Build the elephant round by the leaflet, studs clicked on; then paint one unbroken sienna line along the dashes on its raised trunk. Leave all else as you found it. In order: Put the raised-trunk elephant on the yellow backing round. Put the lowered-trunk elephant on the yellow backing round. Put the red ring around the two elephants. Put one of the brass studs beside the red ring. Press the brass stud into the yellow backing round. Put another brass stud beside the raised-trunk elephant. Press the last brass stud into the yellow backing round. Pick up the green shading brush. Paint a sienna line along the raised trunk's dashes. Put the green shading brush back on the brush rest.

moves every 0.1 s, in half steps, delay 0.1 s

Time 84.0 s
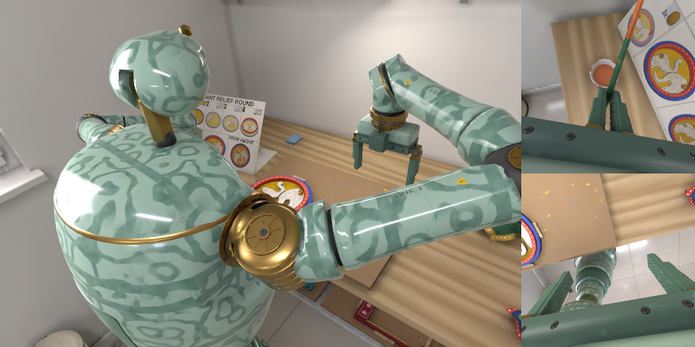C535 R553613399501600500572499431110e569565329 L399664539469579553589504545008e357598475

L479510524517490498500
L490504510
hold
hold
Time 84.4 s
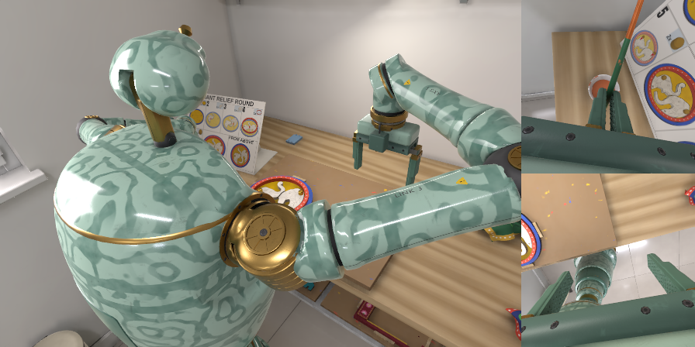C535 R553613399501600500572499431110e569565329 L396665542468575558587500549008e357598475

L500500500
L498500503
L492502517
L481504534
L470510551
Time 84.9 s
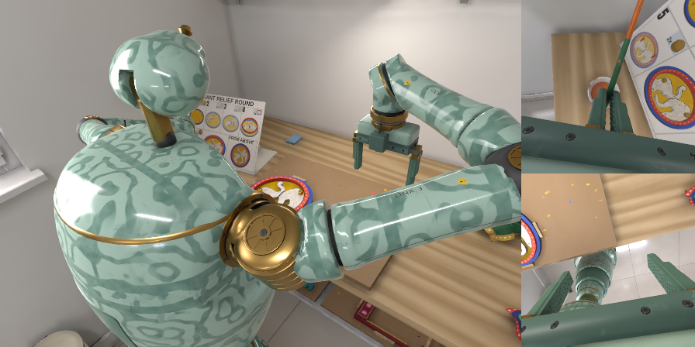C535 R553613399501600500572499431110e569565329 L394666546468575557587500549008e358599475

L467514558
L472520552
L479526540503500500500
L488534521
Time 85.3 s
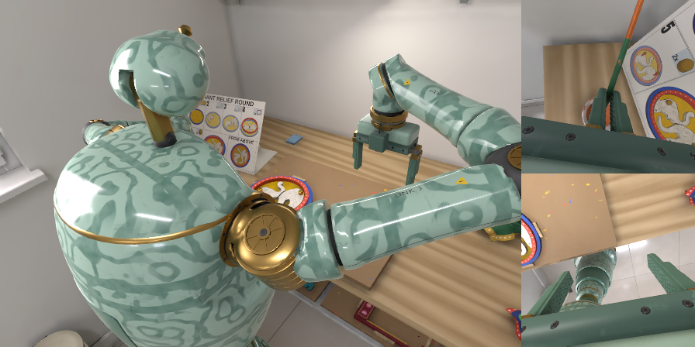C535 R553613399501600500572499431110e569565329 L388671557467575557587500549008e360604476

L495540509
L499536502
L500524500
L500512500
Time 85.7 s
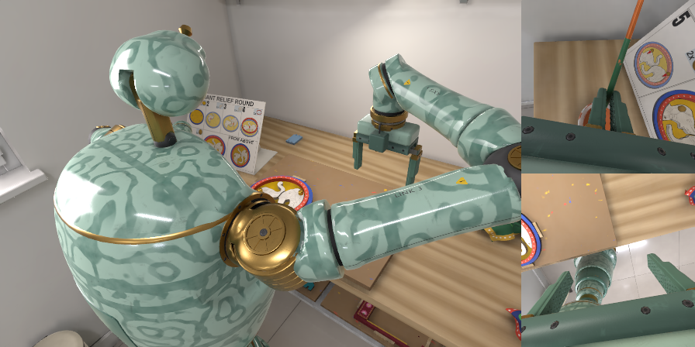C535 R553613399501600500572499431110e569565329 L388678558467575558587500549008e362609476

hold
hold
hold
hold
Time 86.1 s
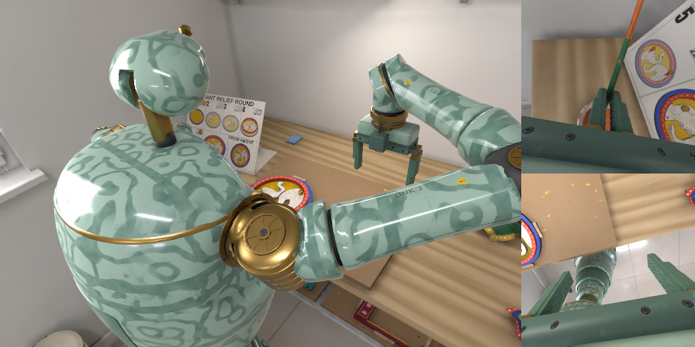C535 R553613399501600500572499431110e569565329 L388679558467575558587500549008e362609476

hold
hold
hold
L498482499
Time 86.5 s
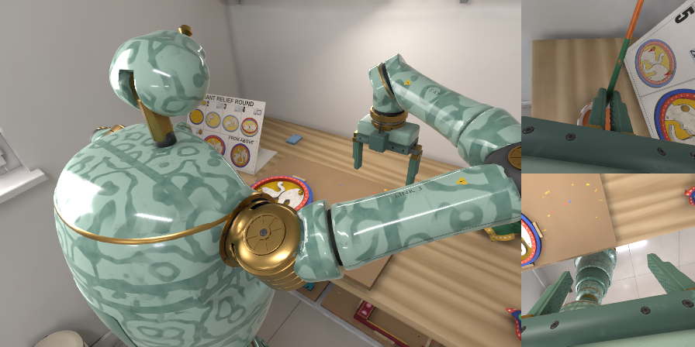C535 R553613399501600500572499431110e569565329 L388679558467575558587500549008e362609476

L498464499
L504450495
L512444491
L530450481497502500500
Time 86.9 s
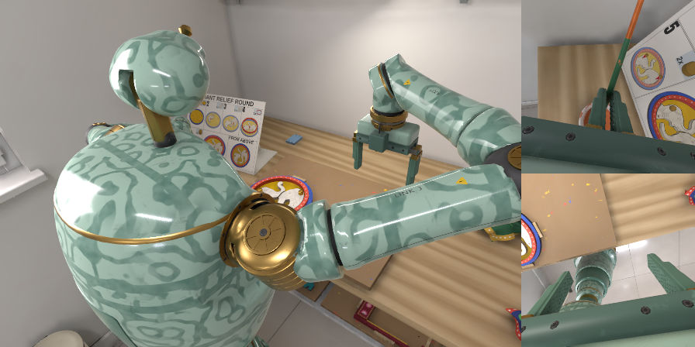C535 R553613399501600500572499431110e569565329 L389669557468575558587500549008e360604476

L553464468497504500500
L573476456497506500500
L588484447498508499500
L593490443498508499500
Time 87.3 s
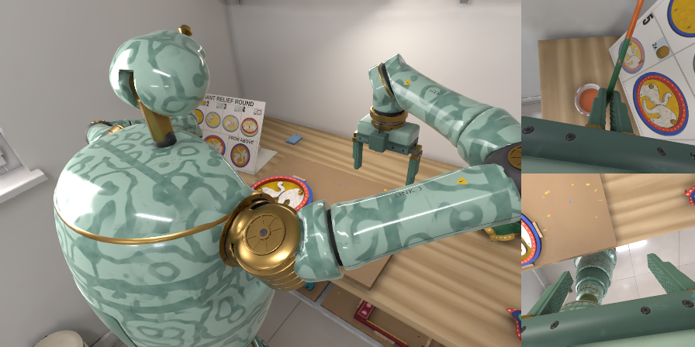C535 R553613399501600499572499431110e569565329 L403664549471576558589500545008e362605476

L593492443497508500500
L593494443496508499500
L593494443496508499500
L593498443498508499500
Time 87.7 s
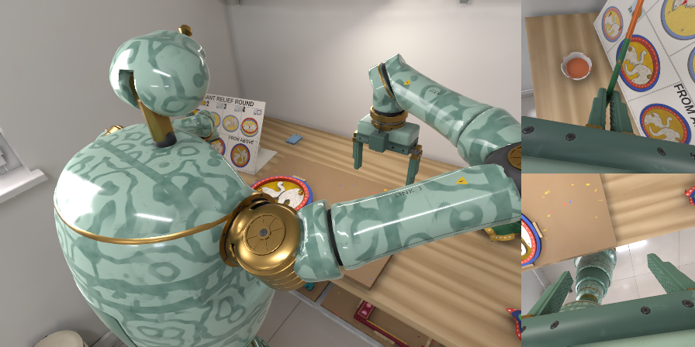C535 R553613399501600499572499431110e569565329 L424662537474578558592501540008e370614478

L593500443498508499500e564544510
L593500443497506500500e569542509
L595500445497506500500
L595502445498508499500
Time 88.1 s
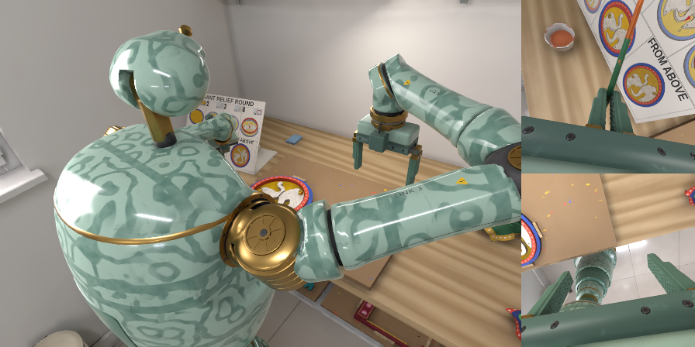C535 R553613399501600500572499431110e569565329 L444662525478578558594501535008e385624480

L593502443498508499500
L591500442498508499500
L593502443498508499500
L593506443498508499500
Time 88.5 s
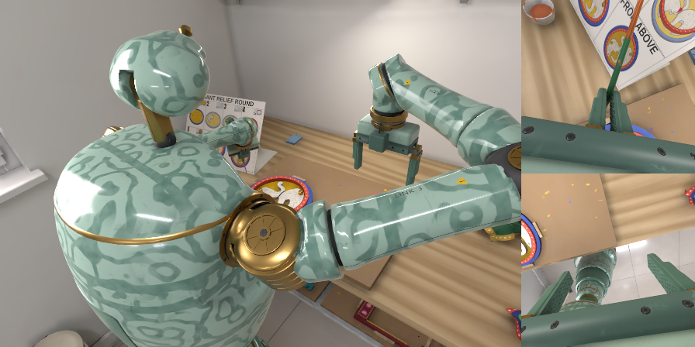C535 R553613399501600500572499431110e569565329 L464663513482579558596501529008e403631479

L592508445498510499500
L589514445498510499500
L586520446498508499500
L576522453500506497500
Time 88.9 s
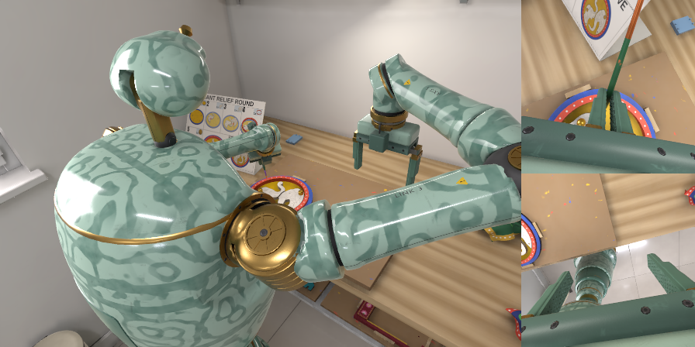C535 R553613399501600500572499431110e569565329 L486667501486580558597501523008e421636474

L561518461500506497500
L541514474498506499500
L525510484e519494495
hold
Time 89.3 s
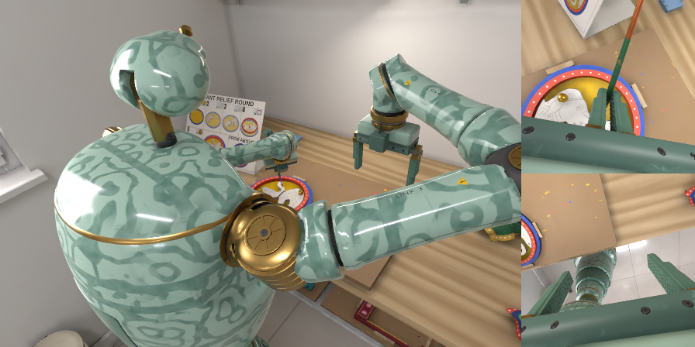C535 R553613399501600500572499431110e569565329 L494670496488580558598500520008e429636470

L502500497
hold
hold
L497506508
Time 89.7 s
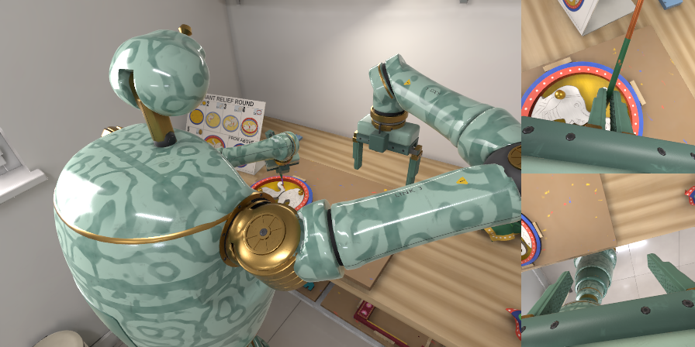C535 R553613399501600500572499431110e569565329 L494670496488580558598500520008e429636470

L494510513
L494512513
L497512508
L498508503
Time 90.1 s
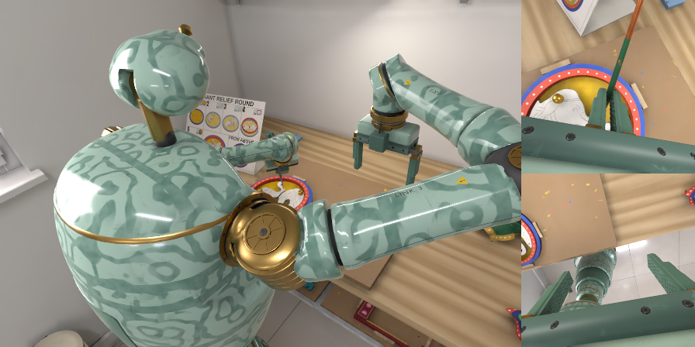C535 R553613399501600500572499431110e569565329 L493672498488580558598500520008e428635471

L498506499
L499508502
L498508506
L499508507
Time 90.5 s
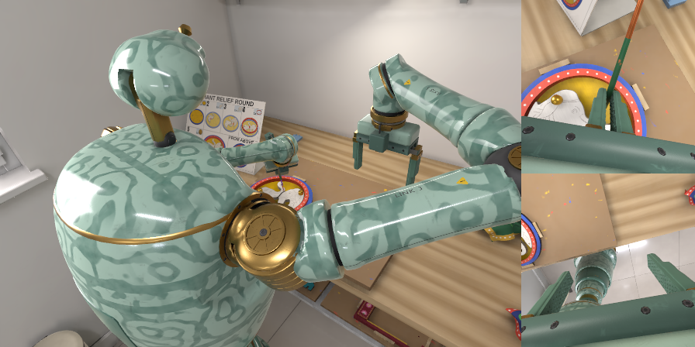C535 R553613398501600500572499431110e569565329 L493673499488581558598500520008e428635471

L499506507
L499504507
L499504507
L498502509
